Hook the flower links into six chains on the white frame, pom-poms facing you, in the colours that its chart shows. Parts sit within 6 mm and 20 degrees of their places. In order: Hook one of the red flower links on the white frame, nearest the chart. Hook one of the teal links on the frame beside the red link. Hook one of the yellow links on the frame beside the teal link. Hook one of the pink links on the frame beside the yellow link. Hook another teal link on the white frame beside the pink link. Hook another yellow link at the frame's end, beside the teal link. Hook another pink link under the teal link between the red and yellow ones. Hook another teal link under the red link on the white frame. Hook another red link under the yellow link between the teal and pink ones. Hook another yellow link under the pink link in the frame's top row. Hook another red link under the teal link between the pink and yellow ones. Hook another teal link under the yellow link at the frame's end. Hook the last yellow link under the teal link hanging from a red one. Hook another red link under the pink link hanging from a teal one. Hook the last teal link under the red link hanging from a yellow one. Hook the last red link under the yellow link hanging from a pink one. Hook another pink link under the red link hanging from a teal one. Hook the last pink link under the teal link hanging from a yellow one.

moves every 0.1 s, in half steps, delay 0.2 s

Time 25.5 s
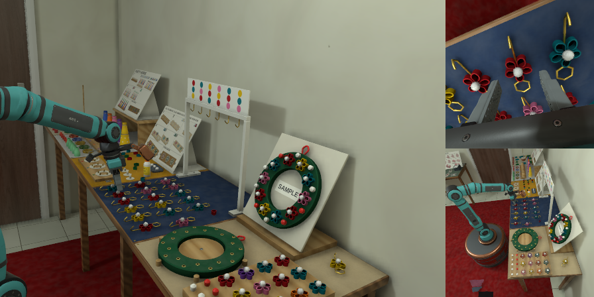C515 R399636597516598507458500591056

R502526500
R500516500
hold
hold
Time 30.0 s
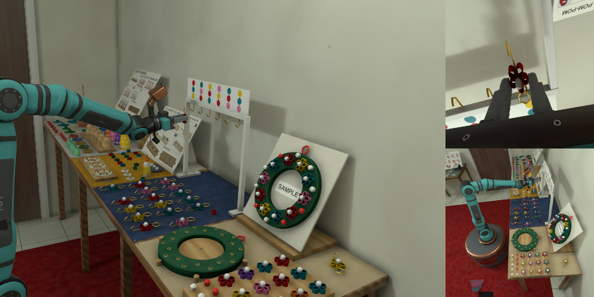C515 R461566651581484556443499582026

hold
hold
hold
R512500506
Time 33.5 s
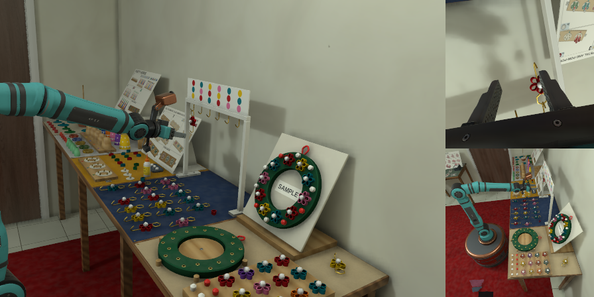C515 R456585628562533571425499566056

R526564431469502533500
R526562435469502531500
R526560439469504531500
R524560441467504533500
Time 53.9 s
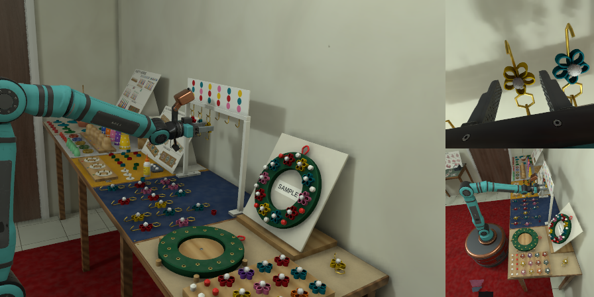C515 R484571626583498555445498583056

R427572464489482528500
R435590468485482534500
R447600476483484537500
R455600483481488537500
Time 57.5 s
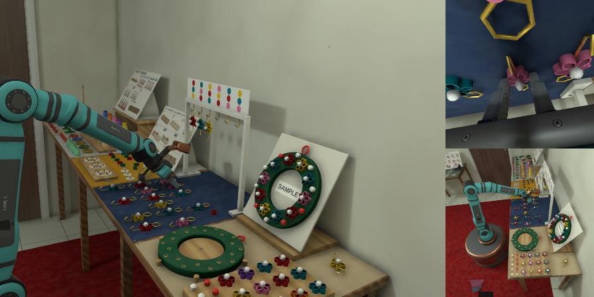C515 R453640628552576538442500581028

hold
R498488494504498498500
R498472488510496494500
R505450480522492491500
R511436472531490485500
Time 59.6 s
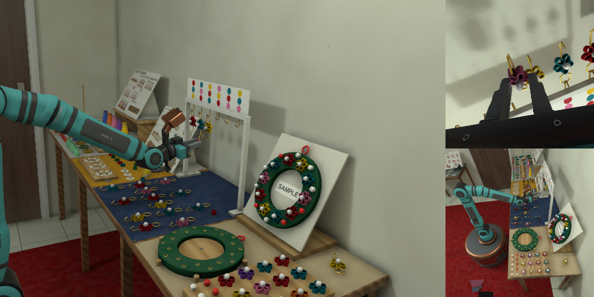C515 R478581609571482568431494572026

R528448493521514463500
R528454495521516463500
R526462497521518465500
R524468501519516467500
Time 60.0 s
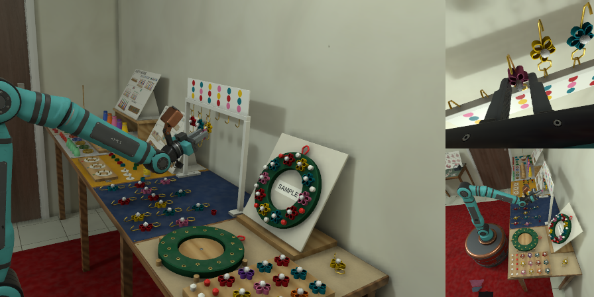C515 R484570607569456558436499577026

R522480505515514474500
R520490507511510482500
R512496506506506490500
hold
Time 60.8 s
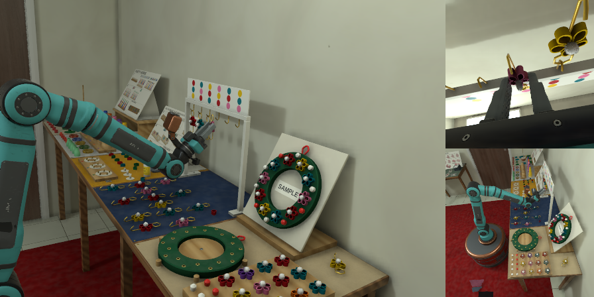C515 R489564608563435543445502584026

hold
R510500506
R520502513
R524508515
R520514513
R514516508
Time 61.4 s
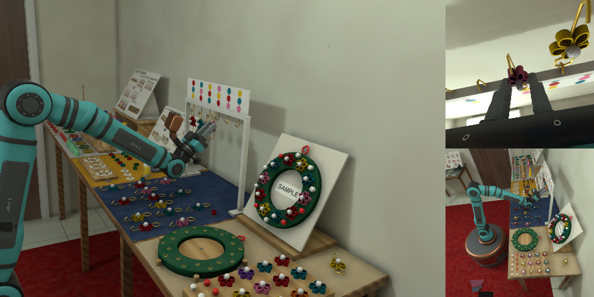C515 R492564610563435543445502584026

R508518504
R502518500
R500514500500500500530
R498508500
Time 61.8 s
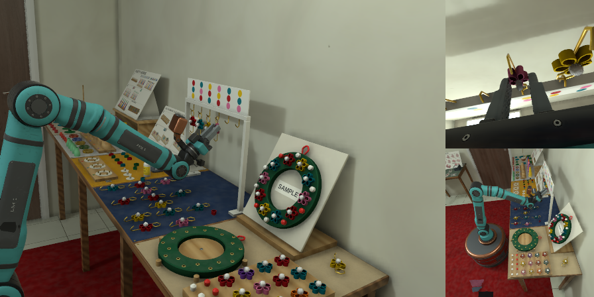C515 R494568611563435543445502584026

hold
hold
hold
hold
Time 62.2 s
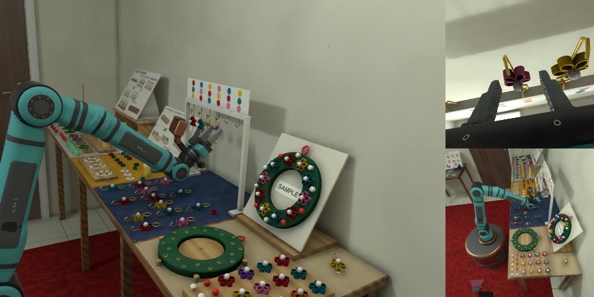C515 R494569612563435543445502584056

hold
R484502487498500502500
R469502477496500506500
R451506464489498516500
R443514458481498525500
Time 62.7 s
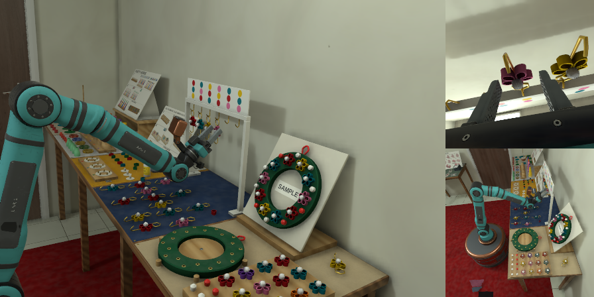C515 R492569610564437543445502584056

R443522456475498533500
R449528456473498535500
R461534461473498537500
R469538461473500537500
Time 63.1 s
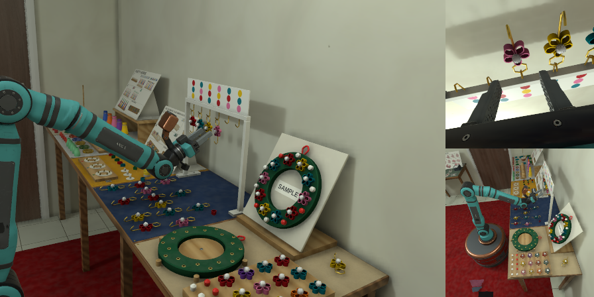C515 R482573602573456552444504583056

R475542463471500537500
R479544465471500537500
R485546467473500537500
R489546468473502537500
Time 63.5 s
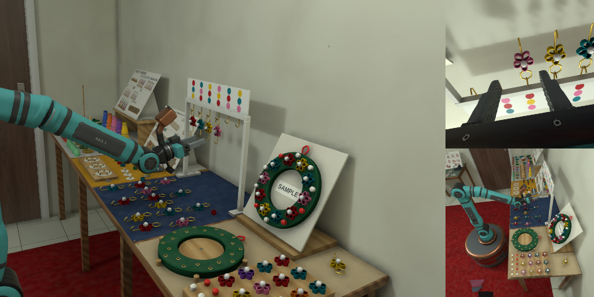C515 R478580596580484558442505582056

R495548470473502537500
R497548472473502537500
R501550474473502537500
R503548474473502537500
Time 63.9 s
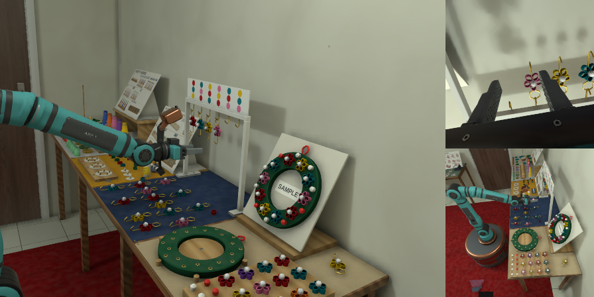C515 R477589590581513557442506581056

R505546474473504537500
R505548476475504539500
R507546478475502539500
R507548478475500537500
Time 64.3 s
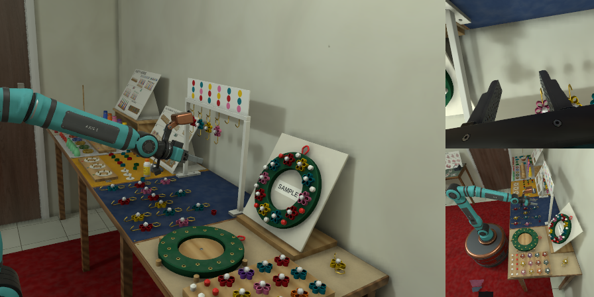C515 R478598586575542551442506581056

R507546478475502537500
R507546480475502537500
R507546482475502539500
R507548482475502539500
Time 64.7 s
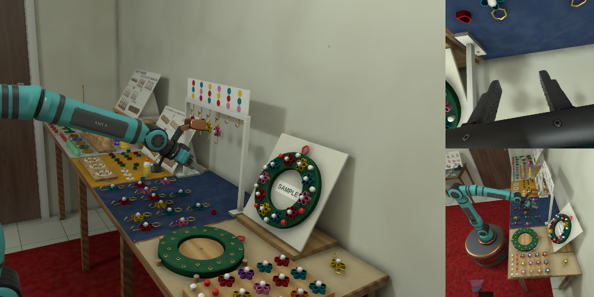C515 R479606582563566541441505581056

R507546484475502537500
R505546484475502537500
R504546486475500539500
R504546488477500539500
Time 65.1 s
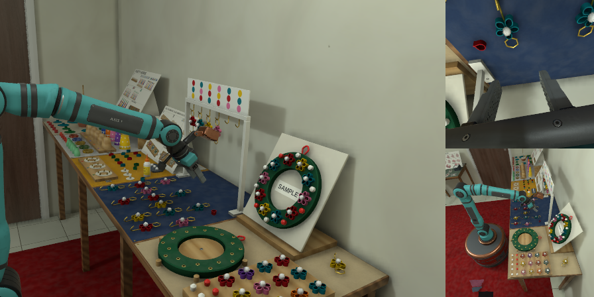C515 R481615579544585528441504580056

R502546490477500539500
R500546492477500537500
R500548492477500537500
R500548494477500535500
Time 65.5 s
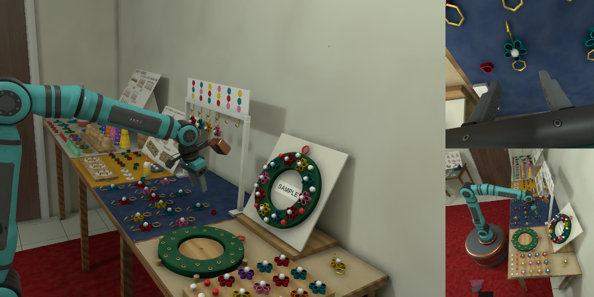C515 R481624577521597514440502580056

R500544494481500529500
R498536498487500520500
R498522498494500510500
hold
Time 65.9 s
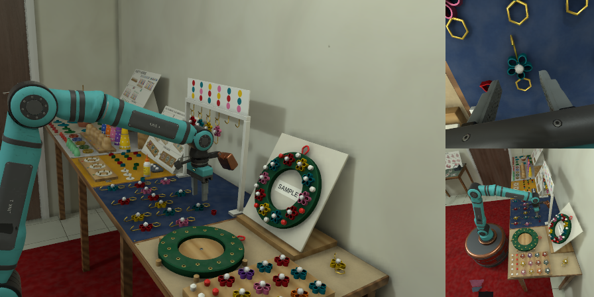C515 R482632576501600501440500580056

hold
hold
R498518500
R498536502500500502500
R498546502
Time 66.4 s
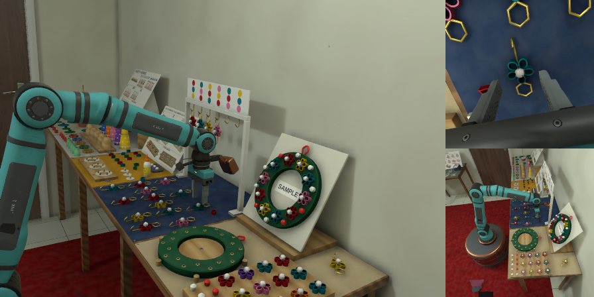C515 R482633576500600500440500580056

R498540502
R498528500
R498516500
R498508498
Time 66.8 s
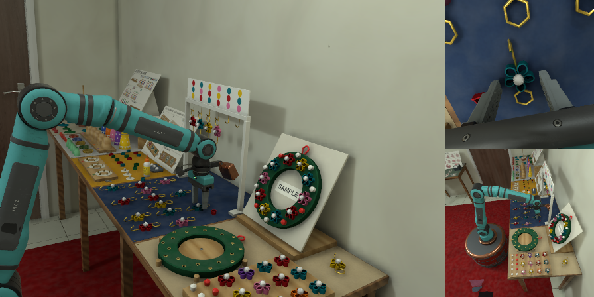C515 R481641577499600500440500580056

hold
hold
R500500500500500500466
hold
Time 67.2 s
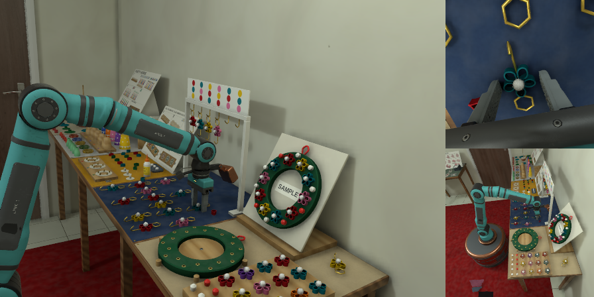C515 R481642577499600500440500580056

hold
hold
hold
hold
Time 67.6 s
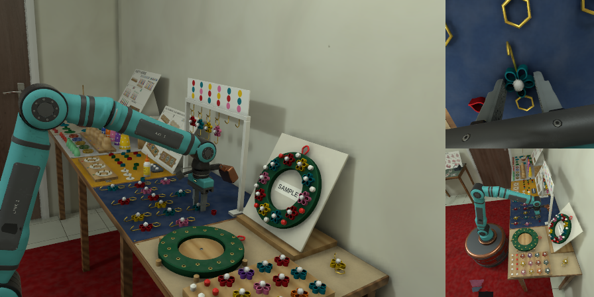C515 R482642577499600500440500580037

hold
hold
hold
hold
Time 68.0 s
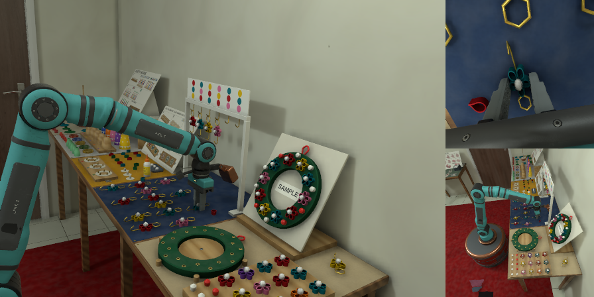C515 R482642577499600500440500580027

R498488500504500494500
R498472500506500488500
R498452500511502478500
R500440502515502472500
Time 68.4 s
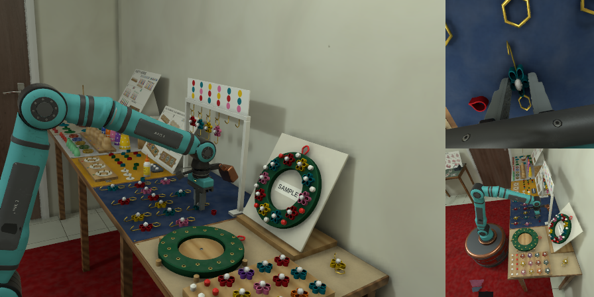C515 R482640577502600502440500580026

R502432504519502467500
R502430504521502463500
R502430506523502463500
R502430506523502463500
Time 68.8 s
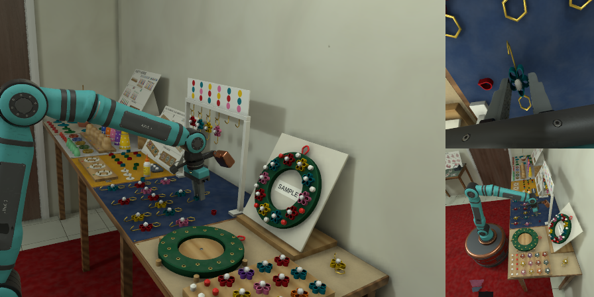C515 R482628578522597513441503581026

R504426506523502463500
R504426508523502463500
R504424508523502463500
R504424508523502463500
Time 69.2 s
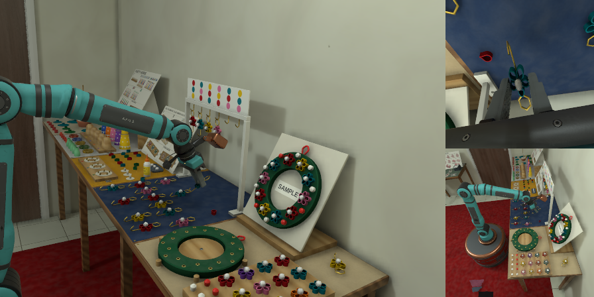C515 R483614579544586526443504582026

R504422508523502463500
R506422510523502465500
R506422512525500465500
R510422512525500465500
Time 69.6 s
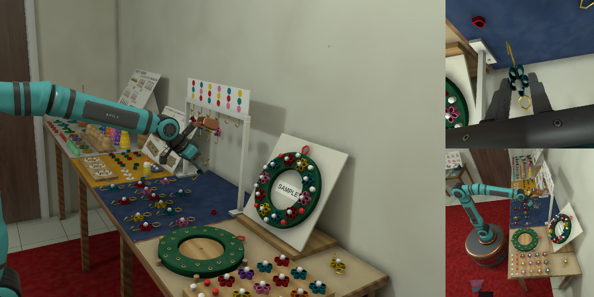C515 R484600581562569537445505584026

R510422512525500463500
R512424514525500465500
R515426517525500465500
R519428519525500465500
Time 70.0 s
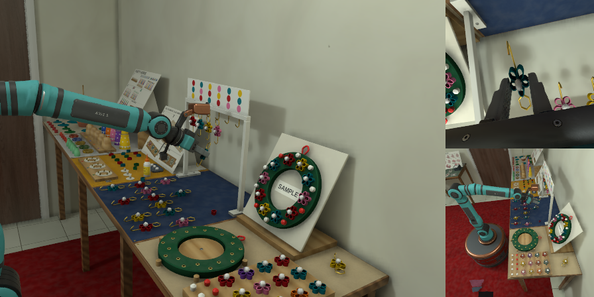C515 R486583584577543548446503584026

R525434523525500465500
R533440527525500465500
R541450531525500465500
R547460534525498469500
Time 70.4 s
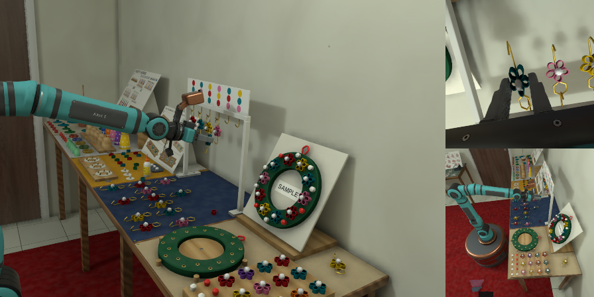C515 R491572588583521552447501585026

R545476529519498477500
R537488525513498484500
R522496515506500490500
hold
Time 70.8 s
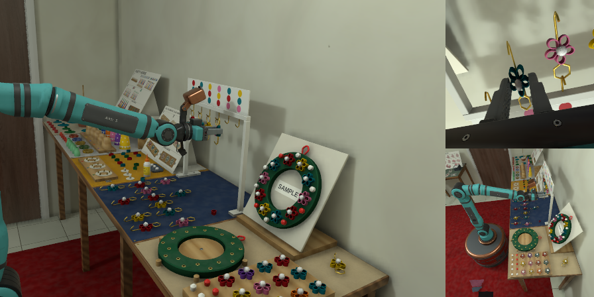C515 R499566593584501554446499584026

hold
hold
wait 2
R498504500
hold
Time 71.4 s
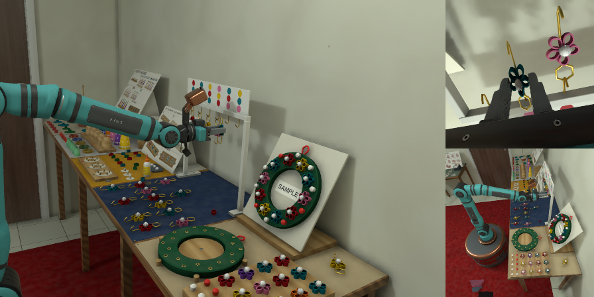C515 R500566594584498554446499584026

hold
hold
R510498504
R522498511
R526506515
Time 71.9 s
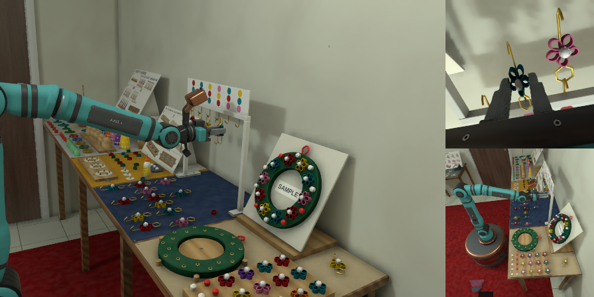C515 R500566595584498554446499584026

R522510513
R512516506
R508520504
R502518502
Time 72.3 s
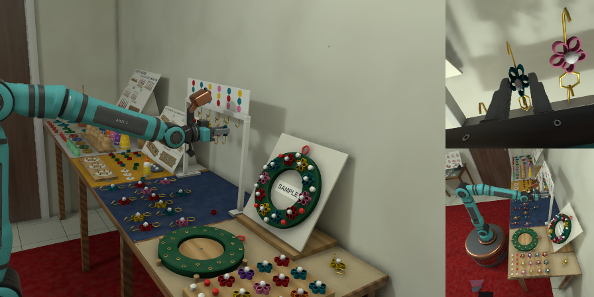C515 R505567597584498554446499584026

R500514500500500500530
hold
hold
hold
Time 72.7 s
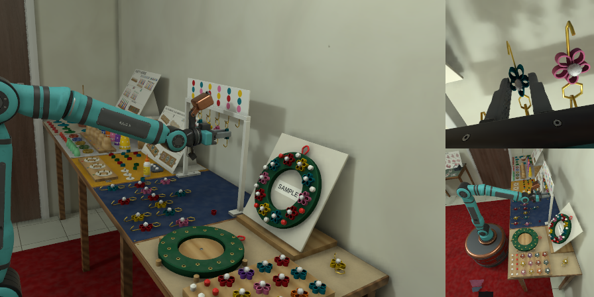C515 R505571598584498554446499584035

hold
hold
hold
hold
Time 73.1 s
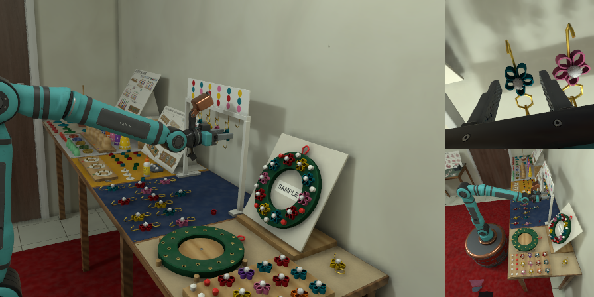C515 R505571597584498554446499584056

hold
R498498498
hold
hold
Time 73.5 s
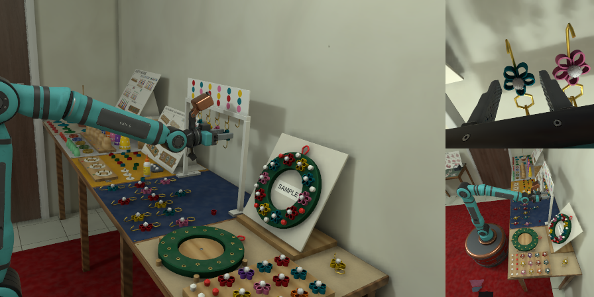C515 R505571597584498554446499584056

hold
R486502492498500504500
R471506483494500510500
R449512468487500518500
R431522458481500525500
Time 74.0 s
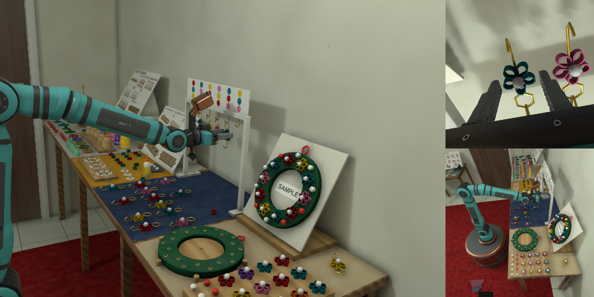C515 R504571597584500554446499584056

R418534449477500531500
R410542445475500533500
R406552441473500535500
R402558439473500535500
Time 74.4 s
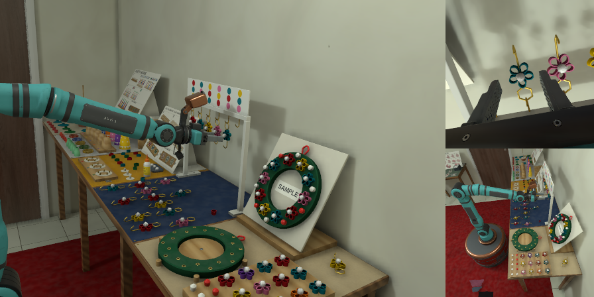C515 R492575589583520553446500584056

R400562441473498535500
R400564441475498535500
R402566441475498535500
R404566441475498535500
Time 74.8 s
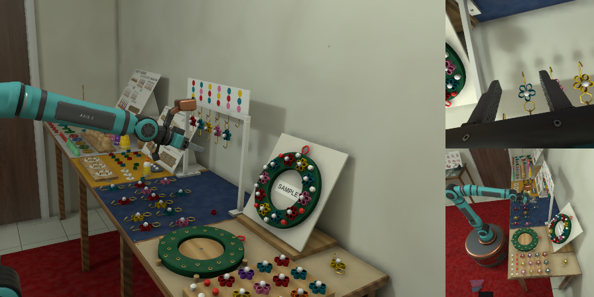C515 R474586577575546547445503584056

R408568443475498537500
R412568445475498537500
R418568449475498537500
R422568451475498535500
